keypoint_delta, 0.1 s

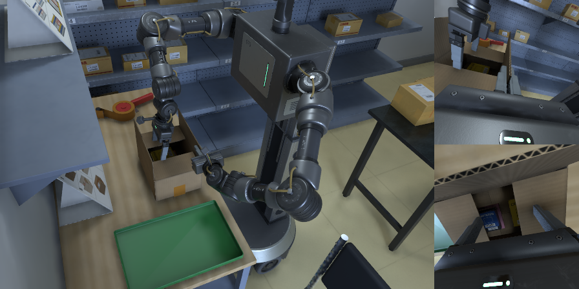R -172 983 1012, -16 99 -7, -40 0 92, 109. L -12 928 960, -39 17 90, 91 -5 40, 3. Base. Camera 1123, 4 68 73, 100 -6 0

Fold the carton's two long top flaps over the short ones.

R499502499503499496499500504 L479507490506492503516501508 B500500500
